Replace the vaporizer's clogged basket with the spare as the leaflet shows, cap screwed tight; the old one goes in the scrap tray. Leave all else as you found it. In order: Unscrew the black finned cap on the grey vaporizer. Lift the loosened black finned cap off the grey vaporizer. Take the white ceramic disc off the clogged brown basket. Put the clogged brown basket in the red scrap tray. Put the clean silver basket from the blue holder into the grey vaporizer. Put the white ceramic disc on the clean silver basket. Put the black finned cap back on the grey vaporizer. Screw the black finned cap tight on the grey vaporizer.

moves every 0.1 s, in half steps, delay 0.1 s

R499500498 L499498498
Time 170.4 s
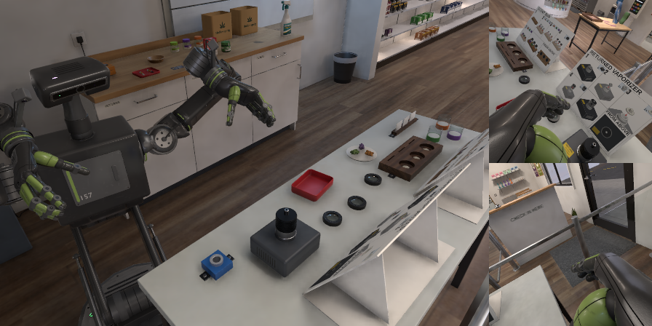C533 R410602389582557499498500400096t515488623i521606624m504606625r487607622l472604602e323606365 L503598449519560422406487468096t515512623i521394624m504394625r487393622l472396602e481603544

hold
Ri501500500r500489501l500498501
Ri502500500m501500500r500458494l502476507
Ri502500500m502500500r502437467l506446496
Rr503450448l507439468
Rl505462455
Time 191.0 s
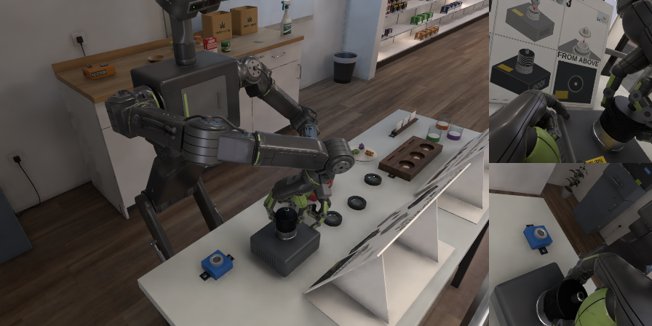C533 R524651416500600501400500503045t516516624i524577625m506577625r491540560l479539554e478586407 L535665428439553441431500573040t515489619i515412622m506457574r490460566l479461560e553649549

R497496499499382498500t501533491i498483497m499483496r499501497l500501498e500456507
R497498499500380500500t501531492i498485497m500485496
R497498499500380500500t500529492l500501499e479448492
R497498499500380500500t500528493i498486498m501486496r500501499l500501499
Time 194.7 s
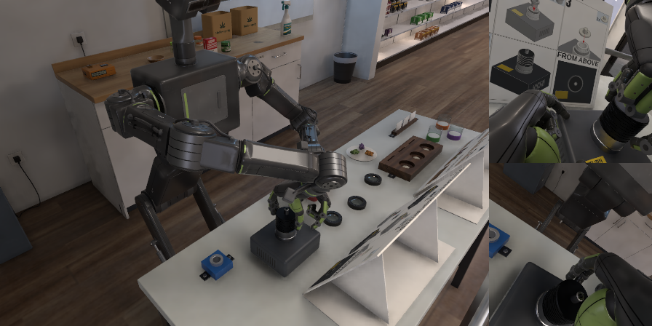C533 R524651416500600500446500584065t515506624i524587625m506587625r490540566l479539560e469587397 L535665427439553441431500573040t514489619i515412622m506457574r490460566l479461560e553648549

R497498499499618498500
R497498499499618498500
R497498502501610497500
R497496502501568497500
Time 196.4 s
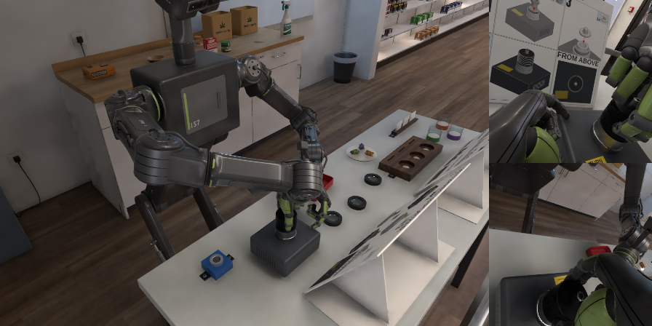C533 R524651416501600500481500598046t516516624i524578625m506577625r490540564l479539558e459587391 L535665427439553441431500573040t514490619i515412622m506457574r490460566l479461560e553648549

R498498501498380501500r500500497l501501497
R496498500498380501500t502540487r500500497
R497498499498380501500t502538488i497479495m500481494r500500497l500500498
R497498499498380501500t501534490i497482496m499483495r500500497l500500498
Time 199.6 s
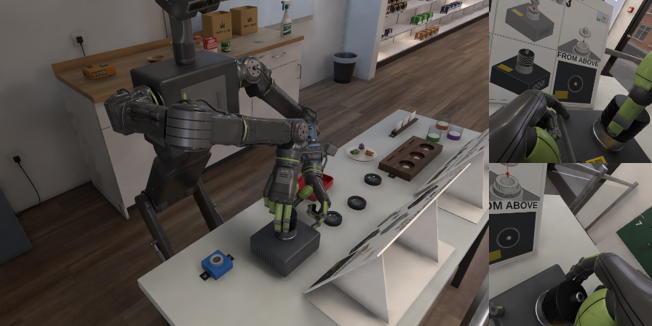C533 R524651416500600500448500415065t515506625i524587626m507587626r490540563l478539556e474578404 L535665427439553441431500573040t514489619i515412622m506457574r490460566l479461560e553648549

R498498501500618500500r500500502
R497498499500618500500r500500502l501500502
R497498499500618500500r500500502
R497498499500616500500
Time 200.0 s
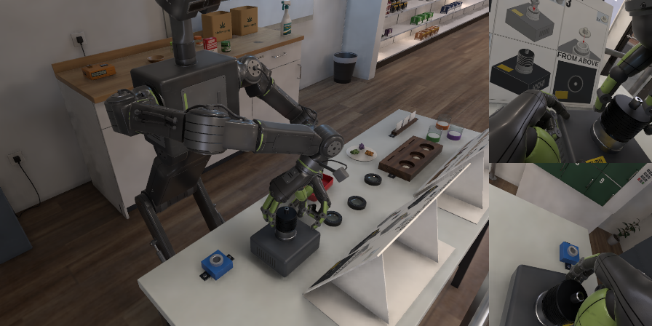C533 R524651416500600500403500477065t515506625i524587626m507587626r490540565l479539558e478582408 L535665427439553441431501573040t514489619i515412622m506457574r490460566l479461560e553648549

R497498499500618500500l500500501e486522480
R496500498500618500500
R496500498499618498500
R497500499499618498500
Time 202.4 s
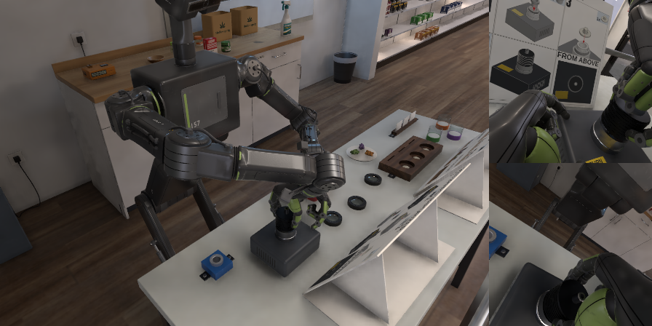C533 R524651416501600501431500573045t516516624i524576625m506577625r490540562l479539556e469590397 L535665427439553441431500573040t514490619i515412622m506457574r490460566l479461560e553648549

R498498501498380501500t502538488i498480496m499479494r500500497l500500498
R498498501498380501500t501535490i498482496m499481494l500500498
R497498499500382500500t500531492i498484497m499483495r500501497l500501498
R498498501499380498500t500528493i498485497m500484495l500501498e499448510
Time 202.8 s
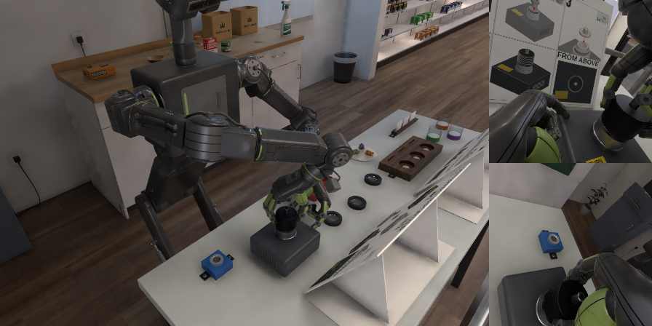C533 R524651416500600501400500492045t516516625i524576625m506577626r490540559l479540554e478586407 L535665427438553441431500573040t514490619i515412622m506457574r490460566l479461560e553648549

R498498501499382498500t499526494i499486498m500485496l500501498
R496498500500380500500t499525494i499487497m500486496r499501499e479448492
R497498499500378500500r499501499l500501499
R497498499499380498500e454468467 Lt496500499i499499499
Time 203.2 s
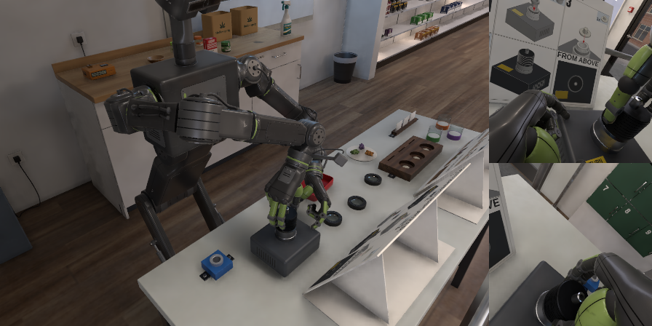C533 R524650416500600500445500417046t516515624i524576625m506577626r490541557l478541551e476576407 L535665427438553441431500573040t514489619i515412622m506457574r490460566l479461560e553648549

R496498500501382497500t500529493i498486498m500484496r500501499
R496498500502382499500t501533491i498485497m500483495
R496498500502380499500t501534491i498484497r500501499
R496498500502378499500m499483495 Lt496501500
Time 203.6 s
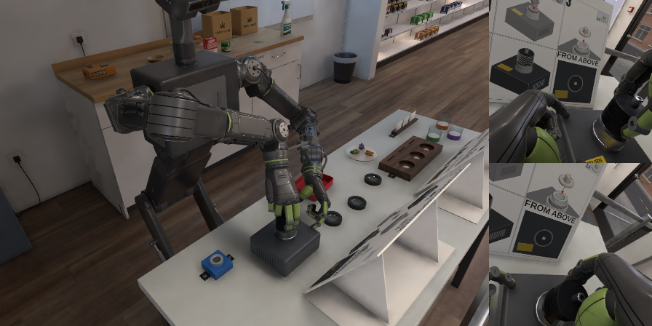C533 R524650416499600500541500409046t515515624i524576625m507577625r490543556l478542551e460569395 L534665427438553441431500573040t514489618i515411621m506457574r490460566l479461560e553648549

R496500500502380499500e404494453 Li498500501
R496500500502382499500 Lt497501500i499500501
R496500500502402496500t500532492i498485497m500484495
R494500501503420498500e451490488 Li499500500
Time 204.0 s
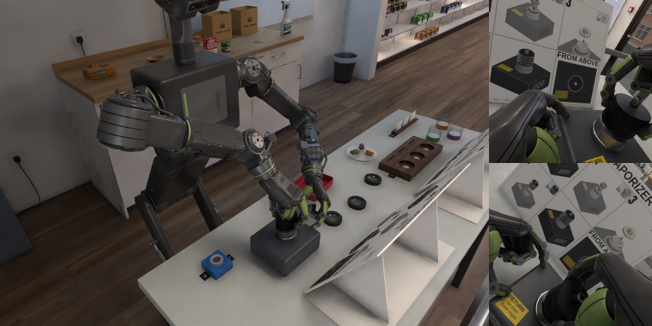C533 R524650416499600499592501462046t515515624i524576625m506576625r490543556l478542551e445568389 L535665427439553441431500572040t514489618i515412622m506457574r490460566l479461560e553648549

R494500501503428501500 Lt497501500
R496496500502446499500
R497492499502476496500 Li498500500
R497490499
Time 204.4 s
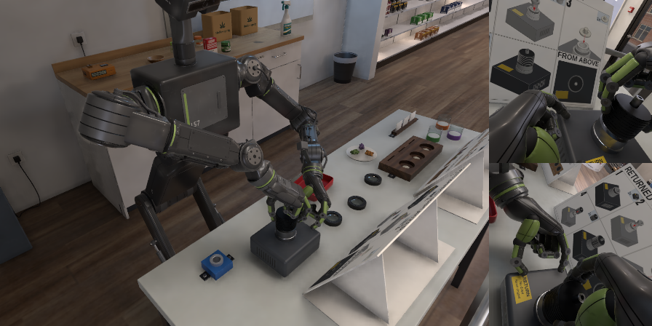C533 R524650416500600499600500506046t514515624i524576625m507577625r490543556l478542551e438564388 L535665427439553441431500572041t514490618i515412622m506457574r490460566l479461560e553648549

R496492500t502531492i498486497
Lt497501500
hold
Li498499500
hold
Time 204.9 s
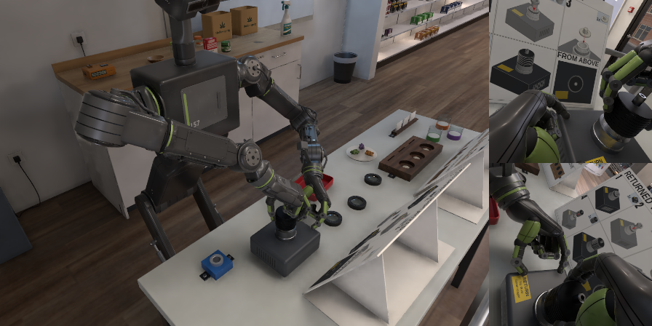C533 R524649416500600500600500506046t513515624i524576625m507577625r490543556l478542551e438564388 L535665427439553441431501572041t514490618i515412622m506457574r490460566l479461560e553648549

R498494501e496504498 L497504502t499501500i499503495
R498474501e488502496 L497492502503498498500t501493493i501511485
R496452498e476496496 L496476500507496496500t502490488i501512486
R484438477493508497500t504531492e460484499 L496452500509494492500t502491490i502510492
R470440453487518494500 L494438501512492488500t501493495i501509499e518488471
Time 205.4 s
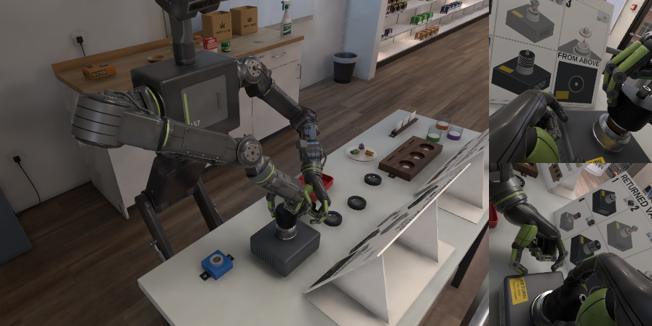C533 R524644415501600500600499506045t514515624i523575625m507577625r490543556l478542551e435564387 L535663427440555442430500571029t515484612i516423609m506457574r490460566l479461560e553648549

R456462431485526490500 L490440499515490486500t501491499i501510500
R448492412483532487500e420536480 L489448497517488485500t501492500i500505500
R445508405482532485500e419556478 L483460494516486488500t501498499i501504498r500500499
R446510402482532485500 L478470490516484488500t501493496i502512494m500500498r500500497l500499498
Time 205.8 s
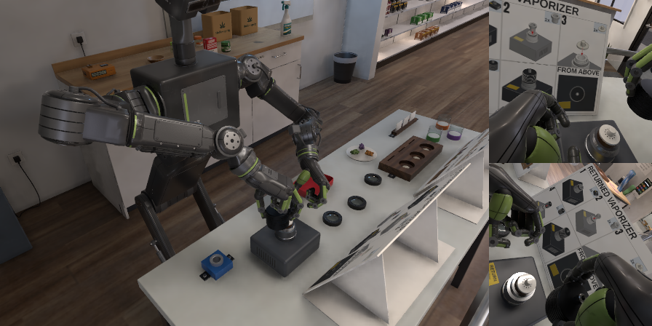C533 R514637398508599487598490485045t515515624i523575625m507577625r490543556l478542551e415568384 L534651427452568445424499565013t517473607i517433608m506457574r490460566l479461560e556647538

R445508405484532484500 L471476490518484487500t500501500i500502500m500500501r499500500l501500500
R446508406484532481500e424564497 L466480490518484487500t500500501m500500501r500500501l500500501
R446506406483532480500 L468484489518484487500t500501502i499495503
R447506408483530480500 L471488490516484488500
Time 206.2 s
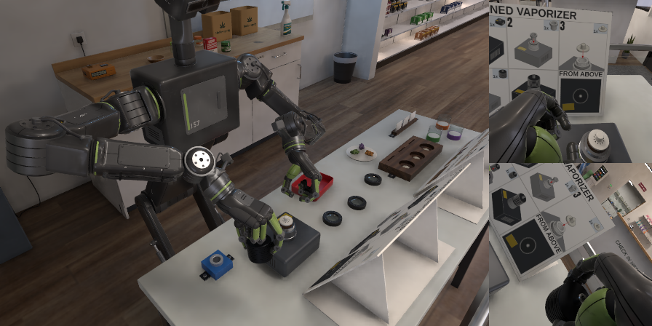C533 R505638378515596474591477467045t515515624i523575625m507577625r490543556l478542551e402577383 L529647425464577448417499556010t517472606i518437607m506457574r490460566l479461559e555647525

R453504418486526480500 L475490494515486491500
R462504432488522484500 L479492496514488492500
R476502456491516489500 L487494498509492495500
R487500478496508493500 L493496500505494497500
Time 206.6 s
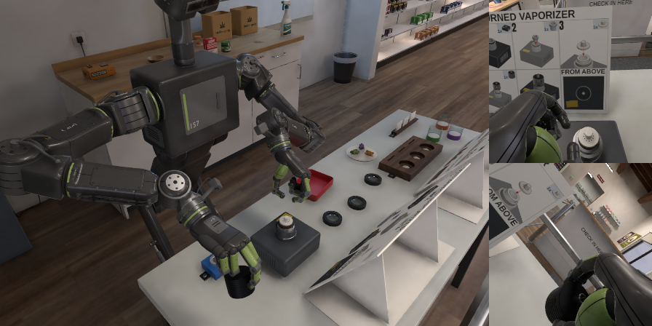C533 R495640359522590462579461452045t515515624i523575625m507577625r490543556l478542551e390586385 L523645423475585454412500547010t517471607i518435608m506457574r490460566l478461560e552645510

R493498492499504498500
hold
hold
hold
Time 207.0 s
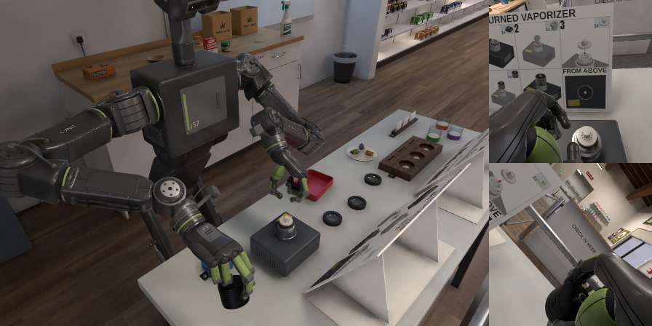C533 R493640355522589459575458450045t515515624i523575625m507577625r490543556l478542551e388588386 L523645423478587456410500544010t517471607i518435608m506457574r490460566l478461560e551644506

hold
hold
R503496505 L502498503
hold
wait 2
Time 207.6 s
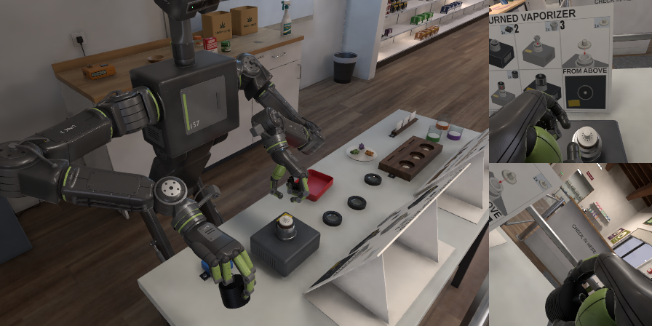C533 R493640356522589459576458450045t515515624i523575625m507577625r490543556l478542551e389588386 L523645423478587456410500544010t517471607i518435608m506457574r490460566l478461560e551644507

L500510488
L500522472
L497526464
L499526468
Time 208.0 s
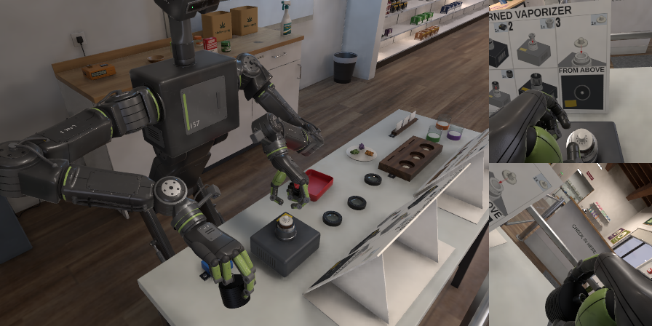C533 R493640356522589459576458450045t515515624i523575625m507577625r490543556l478542551e389588386 L523648418478587456410500544010t517471607i518435608m506457574r490460566l478461560e550645506

L500526481
L501524497
L500516504
L500508504
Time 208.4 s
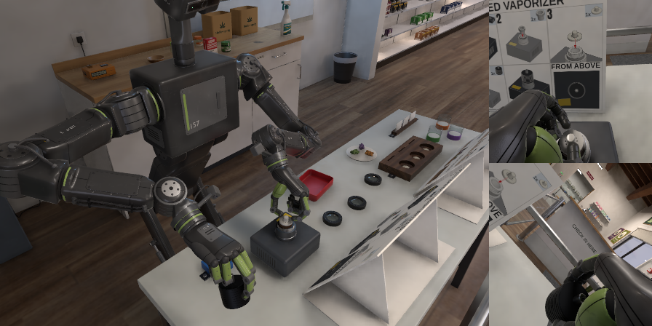C533 R493640356522589459576458450045t515515624i523575625m507577625r490543556l478542551e389588386 L523654414478587456410500545010t517471607i518435608m506457574r490460566l478461560e548647505

hold
hold
hold
Lt500495500i500505500
hold
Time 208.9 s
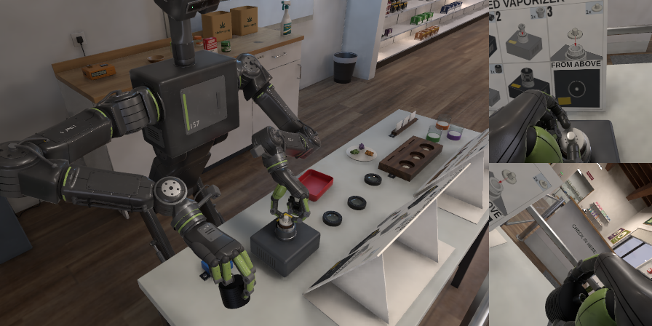C533 R493640356522589459576458450045t515515624i523575625m507577625r490543556l478542551e389588386 L523655414478587456410500544010t517471607i518435608m506457574r490460566l478461560e548647506

Li501505500
Li501505500
Lt500503500i501505500
Li500505500
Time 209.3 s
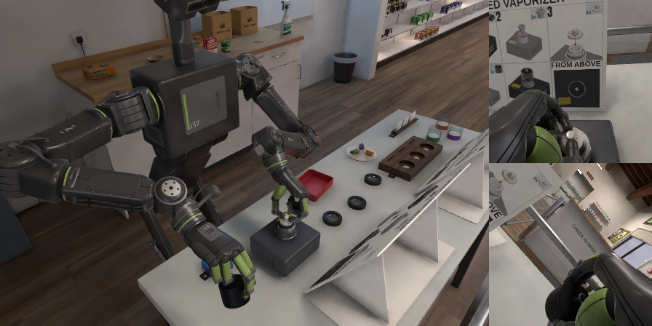C533 R493640356522589459575458450045t515515624i523575625m507577625r490543556l478542551e389588386 L522654415478587456410500544002t517467607i519442608m506457574r490460566l478461560e548647506

Lt501499499i500501499
Lt501495497i501503497m500500498r500500498l501500498
Lt501492496i501505496m500500497r500500497
Lt500495497m500500497l501499497
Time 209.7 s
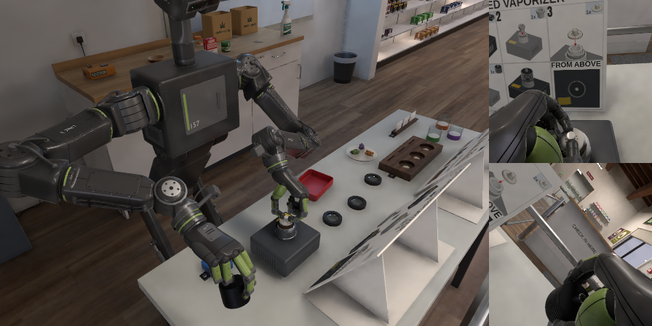C533 R493640356522589459576458450045t515515624i523575625m507577625r490543556l478542551e389588386 L523654415478587456410500544001t518466606i519444607m506457573r490460565l479461558e548647506

Lt500494498i501507497m500500497r500500497l501500497
Lm500500497r500500497l501500497
L499492503m500500497r500500497l500500498
L499480503i501507496m500500497r500500497l500500498e508488490
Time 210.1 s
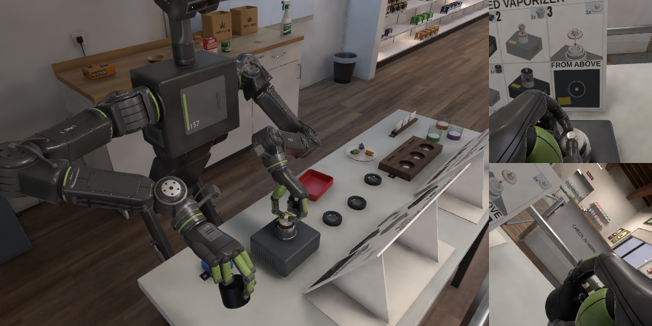C533 R493640356522589459576458450045t515515624i523575625m507577625r490543556l478542551e389588386 L522654415478587456410500544001t518466606i519444608m506457569r491460561l479461555e548647506

L506468506t500493497m500500497r500500497l500500498
L520464509m500500497l500499498
L536474513m500500497r499499498l500499498
L555492521
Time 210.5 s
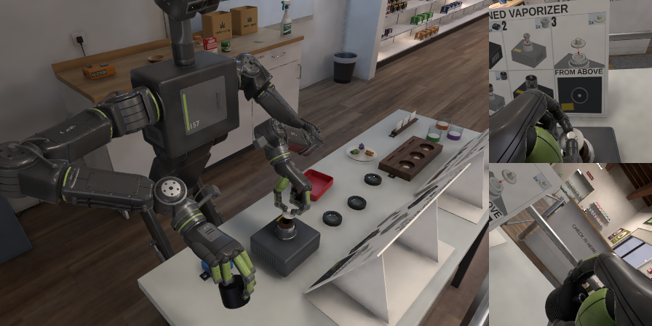C533 R493640356522589459575458450045t515515624i523575625m507577625r490543556l478542551e389588386 L527648416478587456410500544001t517466607i519444608m506457565r490460558l479460553e551644506

L556516523t501493496m500499498r500499499l500499499
L544538518
L525552511m500499499r500499499l500499499
R499498503 L510560505e496516533
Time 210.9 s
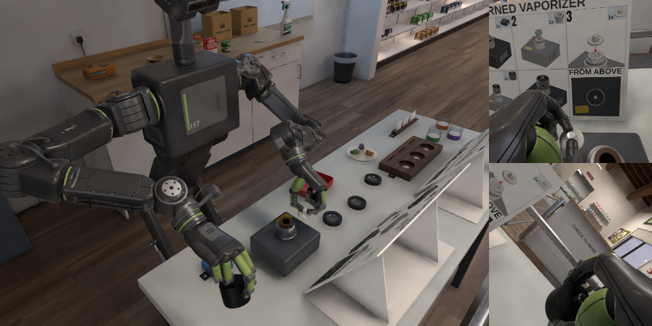C533 R493640356522589459576458450045t515515624i523575625m507577625r490543556l478542551e389588386 L536654419478587456410500544001t518466606i519444608m506456563r490459557l478459552e554645514

L501554502
L499536503r500499499
Ri499487498m499484496 L500522504
L502512503
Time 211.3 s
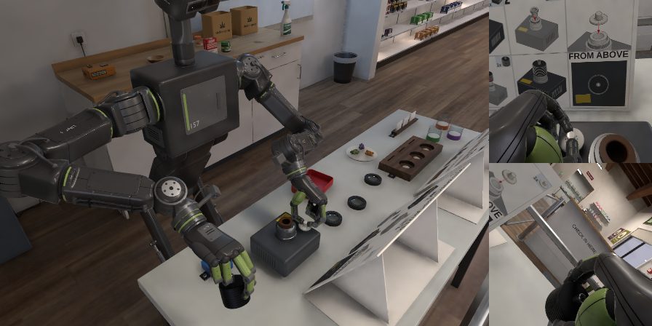C533 R493640356522589459575458450045t515515624i523575625m507577625r490543556l478542551e389588386 L536664419478587456410500545001t518466606i519444608m506455563r490458556l478458551e552648519

hold
L499500503
Rt503529493
Ri499487497
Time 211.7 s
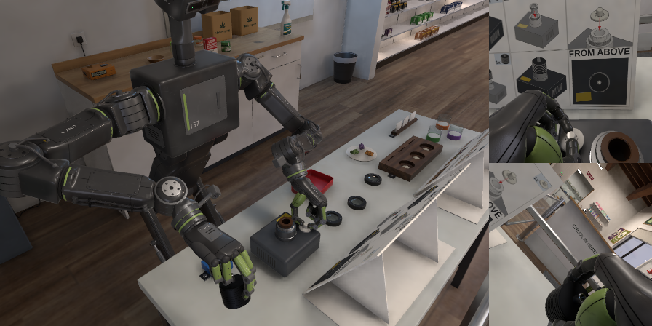C533 R493640356522589459576458450045t515516624i524575625m507577626r490543556l478542551e389588386 L536666419478587456410500544001t518466606i519444608m506455563r490458556l478458551e552649520

Rm499484496
Rt502528494i499488498m499485496 Lt500497498i501504498
Lt501500500i500501500
Lt500502500i500498500
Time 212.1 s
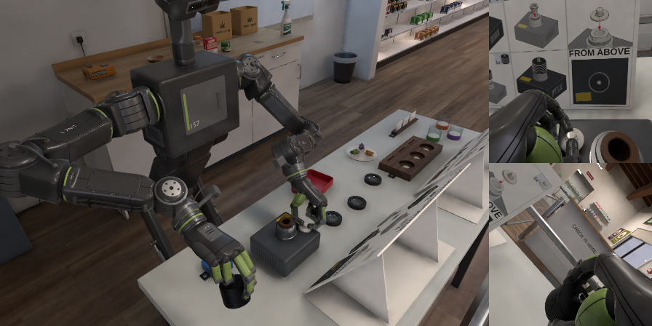C533 R493640356522589459576458450045t516516624i524575625m506577626r490543556l478542551e389588386 L536666419478587456410500544002t518466606i519444608m506455563r490458556l478458551e552649520

Lt500505500i499496500
Lt499510500i499487499m500501503r500501502l500501501
Lt498516501i498480499m500501506r500503503l501503503
Lt498511501m500500506r500502506l501502505
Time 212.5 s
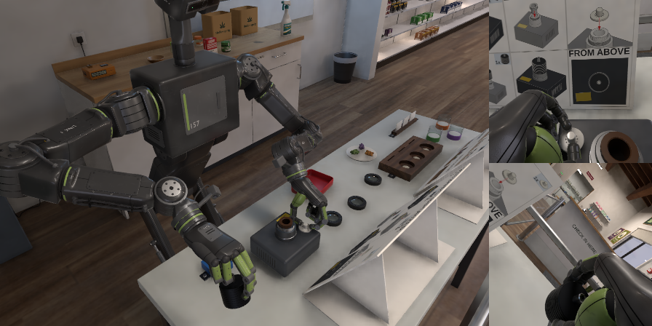C533 R493640356522589459576458450045t516515624i524575625m506577626r490543556l478542551e389588386 L536666419478587456410500544018t517477607i517431608m506456566r490459558l478460552e552649520

Lt498507500i499492500m500500506
Lt499502499m500500505r500500503l500500502
Lt500501499m500500504r500500502l500500502
Rt501528493 L499490503r500500502
